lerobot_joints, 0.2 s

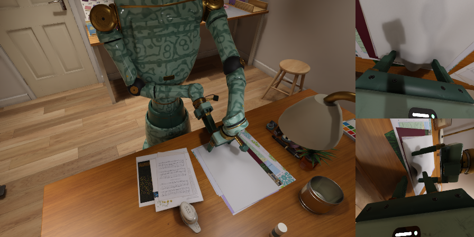R joints 25 -8 -72 78 -20 -80 9, 442 124 46, 86 12 -49, 49 6 87, 40. L joints 59 7 -55 46 91 -115 -105, 522 127 17, -27 -4 -96, 13 -99 0, 94. Torso joints 323. Base. Camera 976 -188 695, -70 19 -69, 29 96 -3
{"right_j1.pos": 24.9, "right_j2.pos": -7.6, "right_j3.pos": -72.1, "right_j4.pos": 78.1, "right_j5.pos": -20.4, "right_j6.pos": -80.2, "right_j7.pos": 9.0, "right_grip.pos": 37, "left_j1.pos": 59.2, "left_j2.pos": 7.2, "left_j3.pos": -54.6, "left_j4.pos": 45.6, "left_j5.pos": 91.2, "left_j6.pos": -114.8, "left_j7.pos": -104.9, "left_grip.pos": 86, "t1.pos": 323.2, "forward.pos": 0.0, "left.pos": 0.0, "turn_left.pos": 0.0}

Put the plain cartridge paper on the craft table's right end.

{"right_j1.pos": 25.4, "right_j2.pos": -7.7, "right_j3.pos": -71.9, "right_j4.pos": 77.6, "right_j5.pos": -20.2, "right_j6.pos": -79.8, "right_j7.pos": 8.9, "right_grip.pos": 37, "left_j1.pos": 59.0, "left_j2.pos": 7.0, "left_j3.pos": -54.6, "left_j4.pos": 45.1, "left_j5.pos": 90.9, "left_j6.pos": -114.3, "left_j7.pos": -105.4, "left_grip.pos": 85, "t1.pos": 323.0, "forward.pos": 0.0, "left.pos": -0.1, "turn_left.pos": 0.0}
